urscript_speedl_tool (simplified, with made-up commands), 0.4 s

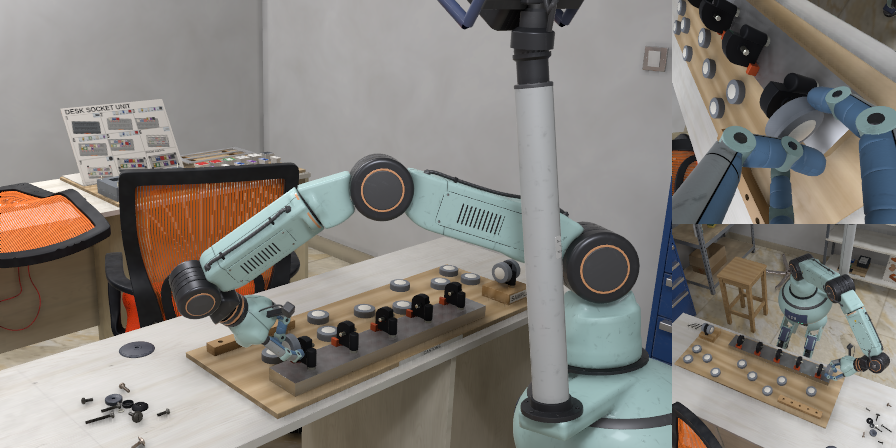R -76 645 1315, 59 62 52, -45 79 -42, 42, tips 0 23 114, 29 12 150, -29 12 149. Base. Camera 748, 0 30 95, 100 -2 0

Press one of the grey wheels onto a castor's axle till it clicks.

speedl(in_tool([0.001, 0.000, 0.002, 0.01, -0.01, 0.01]), a=5)
rq_move(206)
set_thumb([0.000, 0.000, 0.000])
set_index([0.000, 0.000, 0.000])
set_middle([0.000, 0.000, 0.000])
set_base([0.000, 0.000, 0.000])
